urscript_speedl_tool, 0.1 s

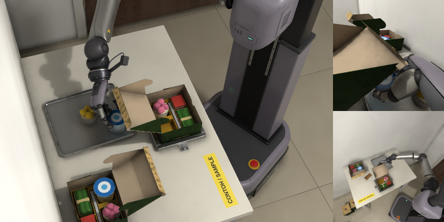R -96 1259 850, 57 73 -38, -51 -5 -86, 29, tips 12 11 105, 12 69 106, 5 36 57, -8 34 51. Base. Camera 1311, 3 82 57, 100 -4 0

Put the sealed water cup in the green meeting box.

speedl(in_tool([-0.020, -0.035, -0.069, 0.00, 0.00, 0.00]), a=5)
rq_move(210)
set_thumb([0.000, 0.000, 0.000])
set_index([0.000, 0.000, 0.000])
set_middle([0.000, 0.011, -0.005])
set_ring([0.000, 0.000, 0.000])
set_base([0.000, 0.000, 0.00])
